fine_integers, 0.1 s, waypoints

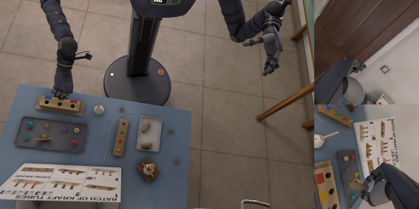R 382 -458 165, 16 -54 -83, 96 26 2, 5, tips 15 34 124, 16 62 125, 6 45 64, -10 43 57, -22 41 52. L 456 249 535, 48 -87 -12, -87 -48 5, 96, tips 15 12 123, 21 -106 124, 4 -106 125, -13 -107 122, -28 -104 102. Camera 849 -274 1194, -35 21 -92, 15 98 17
38172,-45801,16457,15967,20801,-4691,460,1509,3366,12433,1585,6195,12460,626,4457,6421,-980,4280,5707,-2196,4133,5215,45581,24854,53544,16934,-9497,14525,9600,1501,1195,12310,2112,-10563,12425,398,-10616,12531,-1257,-10691,12154,-2815,-10435,10223

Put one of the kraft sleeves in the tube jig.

35461,-51640,10278,15664,19070,-6299,0,1611,4015,12228,1641,5717,12357,623,4460,6413,-987,4299,5695,-2136,4053,5274,45613,24791,53560,16940,-9492,14527,9600,1500,1195,12310,2112,-10563,12425,398,-10616,12531,-1257,-10691,12154,-2816,-10435,10223
